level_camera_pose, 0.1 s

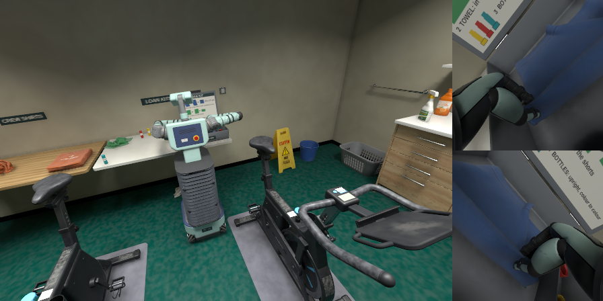R -244 755 1940, 2 100 -4, -29 5 95, 2, tips 13 23 105, 18 38 104, 4 37 105. L -445 755 1877, 2 100 -4, 30 -5 -95, 3, tips 12 -25 105, 18 -40 105, 2 -42 104. Base. Camera 822, -4 46 89, 100 8 0
R439689735502600496471505595002t500500500i500500500m500500500 L389689719502600496530495405003t500500500i500500500m500500500 B500500500

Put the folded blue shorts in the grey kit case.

R440692732503600493470508595000t504537482i496479487m501489493 L390692717503600493530492405000t505464483i495523486m503510494
